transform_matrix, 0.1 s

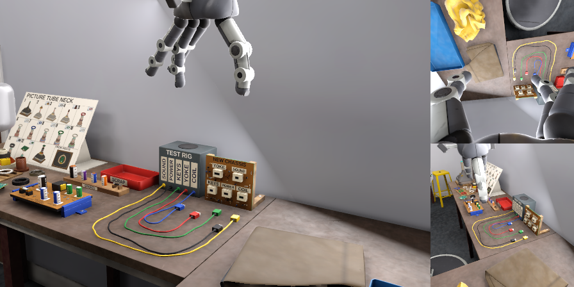R 415 -305 414, 6 0 -100, -2 100 0, 130, tips 0 -78 176, 30 125 157, 0 75 178, -30 125 157. Base. Camera -124 -789 465, 74 63 -23, 66 -75 3
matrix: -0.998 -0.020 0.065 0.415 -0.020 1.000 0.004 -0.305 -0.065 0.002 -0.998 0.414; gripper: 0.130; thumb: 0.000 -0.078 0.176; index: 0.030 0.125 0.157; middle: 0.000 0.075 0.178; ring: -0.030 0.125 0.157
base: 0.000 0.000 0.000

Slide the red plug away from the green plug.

matrix: -0.990 -0.047 0.137 0.444 -0.044 0.999 0.023 -0.273 -0.138 0.017 -0.990 0.385; gripper: 0.114; thumb: 0.000 -0.072 0.176; index: 0.030 0.124 0.157; middle: 0.000 0.063 0.178; ring: -0.030 0.124 0.157
